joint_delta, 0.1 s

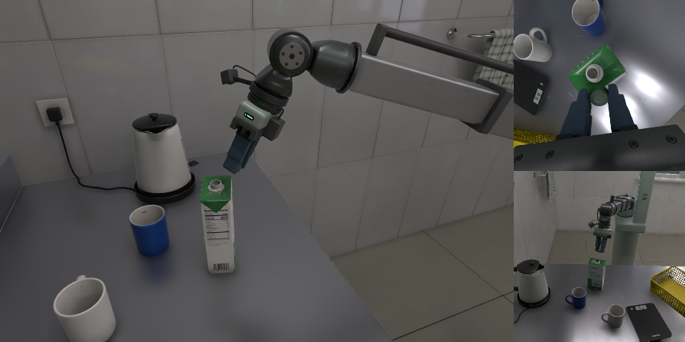R joints -75 105 191 234 0 -80 -153, 308 951 247, 11 41 -91, 75 -63 -19, 26. Camera -221 1073 539, 83 -26 -50, -30 -95 -1

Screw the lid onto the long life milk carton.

R500498501501500502500475
